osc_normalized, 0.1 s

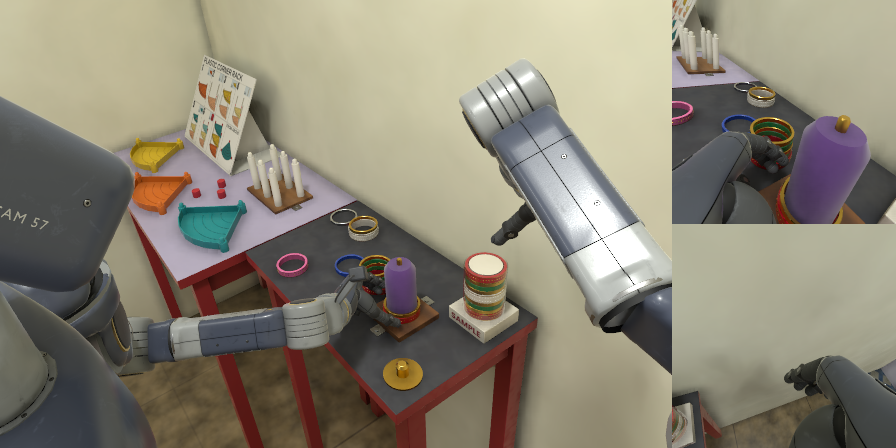R 574 -54 319, 11 36 -93, 63 -75 -22, 96, tips 15 -12 123, 21 106 124, 4 106 125, -13 107 122, -28 104 102. L 569 244 41, 68 -29 -67, -46 -89 -7, 79, tips 15 0 124, 24 -94 125, 6 -94 126, -10 -41 66, -21 -39 59. Base. Camera 80 -298 718, 49 67 -55, 75 -65 -12

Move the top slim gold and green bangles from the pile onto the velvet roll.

[0.000, 0.000, 0.000, 0.000, 0.000, 0.000, -1.00, 0.000, 0.000, 0.000, 0.000, 0.000, 0.000, 0.000, 0.000, 0.000, 0.000, 0.000, 0.000, 0.000, 0.000, 0.000, -0.021, 0.086, 0.056, -0.005, -0.011, 0.019, -0.65, 0.000, 0.000, 0.000, 0.000, 0.000, 0.000, 0.000, 0.000, 0.000, 0.000, 0.000, 0.000, 0.000, 0.000, 0.000, 0.000, 0.000, 0.000]
